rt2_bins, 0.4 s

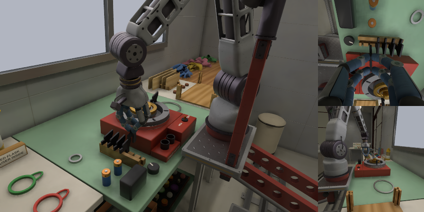R 531 321 136, 3 -17 -99, 99 11 1, 0, tips 18 -8 146, 18 8 146, -18 8 146, -18 -9 146. Base. Camera 182 788 486, 44 -79 -43, -85 -52 6

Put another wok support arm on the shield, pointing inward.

0 165 84 166 127 128 184 255 128 128 128 128 128 128 128 128 128 128 128 128 128 128 128
